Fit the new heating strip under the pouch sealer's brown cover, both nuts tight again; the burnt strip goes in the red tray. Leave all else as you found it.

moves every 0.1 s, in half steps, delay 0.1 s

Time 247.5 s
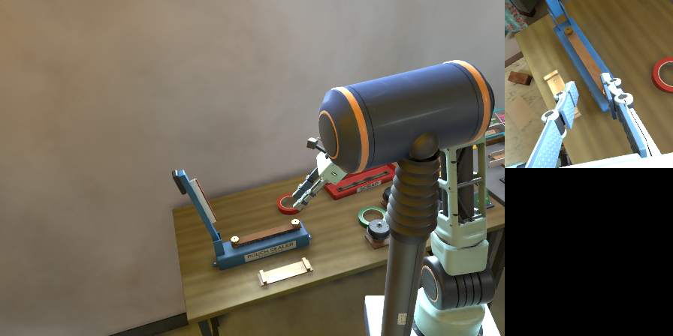C534 R510687477436577504506499600038e577584405

hold
hold
hold
hold
hold
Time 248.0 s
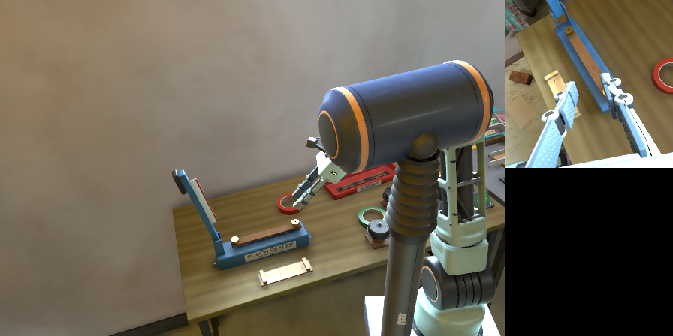C534 R510687477436577504505499600038e577585405

hold
hold
hold
hold
hold
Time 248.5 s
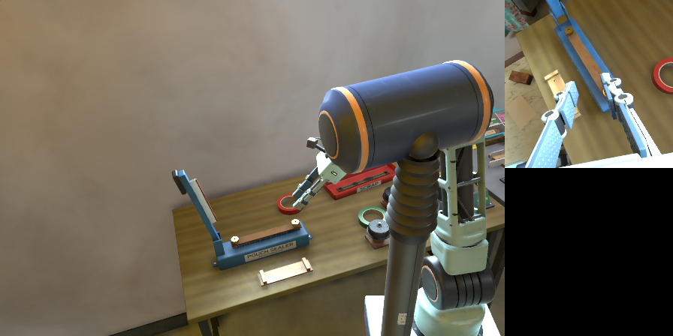C534 R510687477436577504505499600038e577585405

done
